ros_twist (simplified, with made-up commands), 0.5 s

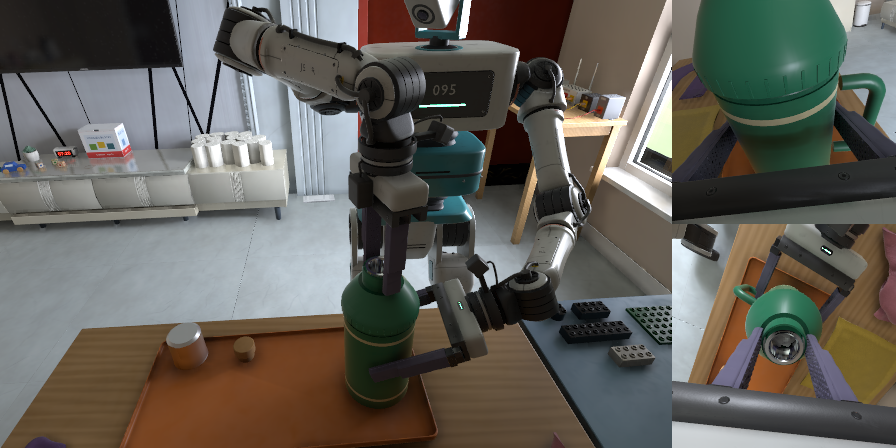R 528 -173 257, 0 0 -100, 94 33 0, 55. L 527 -178 107, -1 -93 -37, -100 1 0, 113. Base. Camera 958 -239 608, -85 0 -53, 2 100 -3

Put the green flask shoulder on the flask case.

right_twist: {linear: {x: 0.001, y: 0.001, z: 0.004}, angular: {x: -0.01, y: -0.01, z: -1.49}}
right_gripper: {position: 0.070}
left_twist: {linear: {x: 0.000, y: 0.000, z: 0.000}, angular: {x: 0.00, y: 0.00, z: 0.00}}
left_gripper: {position: 0.107}
cmd_vel: {linear: {x: 0.000, y: 0.000}, angular: {z: 0.000}}
